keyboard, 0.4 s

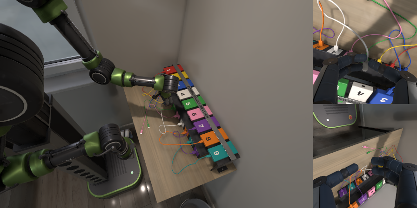R -120 710 275, 5 81 58, -28 -54 79, 25, tips 0 -22 129, 12 20 130, -12 21 131. L 67 772 555, 12 99 -3, -52 9 85, 6, tips 0 15 128, 12 -4 131, -12 -11 130. Base. Camera 910, 1 82 58, 100 -1 0

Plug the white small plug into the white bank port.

L> d36 f9 w31 e6 x6
